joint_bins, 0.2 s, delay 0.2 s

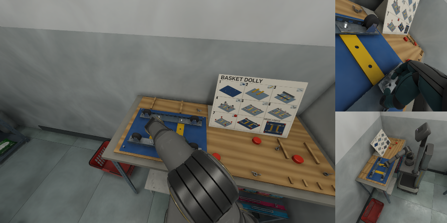R joints -87 26 -45 111 -15 69 128, 354 187 915, 3 2 -100, 22 -97 -1, 15, tips 14 20 91, 14 59 91, 5 37 62. Torso joints 520. Base. Head 11 45. Camera 19 176 1495, 69 14 -71, 19 -98 0

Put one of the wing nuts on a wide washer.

144 127 127 116 119 120 93 48 128 128 128 128 128 128 128 128 128 128 128 128 128 128 128
